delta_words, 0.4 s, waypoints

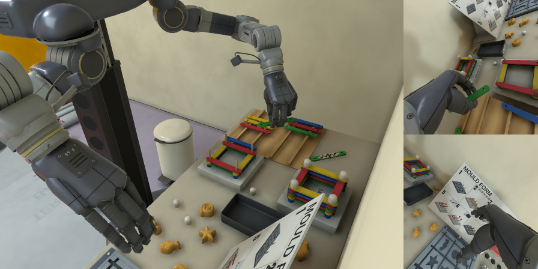R -153 344 280, 0 100 0, 90 0 -43, 96, tips 15 -12 123, 21 106 124, 4 106 125, -13 107 122, -28 104 102. L 179 482 720, 1 100 1, -23 -1 97, 13, tips 14 -32 125, 24 -60 126, 6 -60 125, -10 -40 65, -21 -39 58. Base. Camera 1397, -4 58 81, 100 7 0

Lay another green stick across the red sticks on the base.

R right 0 tipaway 0 L left 55 up 3 near 49 ccw 28 close 13t501497500i500503500m500501499r500500500l500500500 B500500500
